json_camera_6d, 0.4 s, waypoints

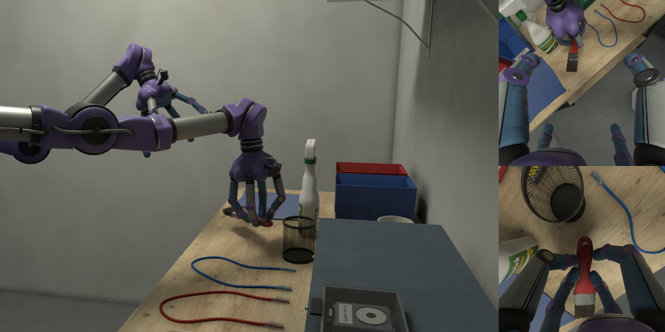R 28 136 1161, 11 98 17, -96 6 26, 34, tips 0 -22 177, 38 1 177, 2 31 177, -16 -1 177. L -220 -95 1294, 47 87 -13, -24 -2 -97, 195, tips 0 110 179, 110 0 179, 0 -110 179, -110 0 179. Camera 471, 0 -97 -22
{"right": {"position": [0.028, 0.136, 1.161], "rotation": [-0.247, 0.194, -0.949, -0.962, 0.065, 0.264], "gripper": 0.034, "thumb": [0.000, -0.022, 0.177], "index": [0.038, 0.001, 0.177], "middle": [0.002, 0.031, 0.177], "ring": [-0.016, -0.001, 0.177]}, "left": {"position": [-0.220, -0.095, 1.294], "rotation": [0.849, -0.488, -0.202, -0.241, -0.018, -0.970], "gripper": 0.195, "thumb": [0.000, 0.110, 0.179], "index": [0.110, 0.000, 0.179], "middle": [0.000, -0.110, 0.179], "ring": [-0.110, 0.000, 0.179]}}

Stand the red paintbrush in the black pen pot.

{"right": {"position": [0.067, 0.069, 1.154], "rotation": [-0.130, 0.114, -0.985, -0.929, 0.333, 0.161], "gripper": 0.019, "thumb": [0.000, -0.011, 0.171], "index": [0.018, -0.006, 0.169], "middle": [-0.002, 0.014, 0.169], "ring": [0.000, 0.005, 0.167]}, "left": {"position": [-0.220, -0.095, 1.294], "rotation": [0.849, -0.488, -0.203, -0.242, -0.018, -0.970], "gripper": 0.195, "thumb": [0.000, 0.110, 0.179], "index": [0.110, 0.000, 0.179], "middle": [0.000, -0.110, 0.179], "ring": [-0.110, 0.000, 0.179]}}
